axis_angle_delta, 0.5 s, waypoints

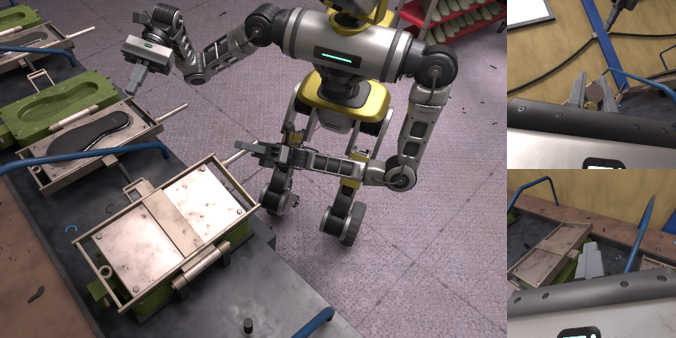R 414 -392 349, 93 10 -35, 17 -96 20, 0. L 308 -167 164, 58 -60 55, -32 -79 -53, 18. Camera 898 159 876, -57 -28 -77, -44 90 0

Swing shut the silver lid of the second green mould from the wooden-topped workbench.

right position: 2.1 -1.5 -8.8; rotation: -0.68 0.67 -0.30 18.1
left position: -0.1 -1.1 -1.1; rotation: 0.74 -0.62 -0.28 22.5; gripper: 0.1
